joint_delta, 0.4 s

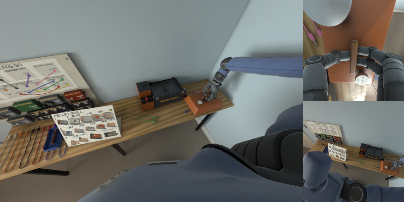R joints 95 75 -122 92 -63 0 -77, 624 -709 86, 0 0 -100, -100 -5 0, 10, tips 0 -16 158, 15 16 160, -15 16 160. Torso joints 875. Base. Head -14 52. Camera 132 -32 853, 60 -15 -79, -25 -97 -1

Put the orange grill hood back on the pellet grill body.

R591532530538381509504490t500518487i500483490m500484490 B500500500
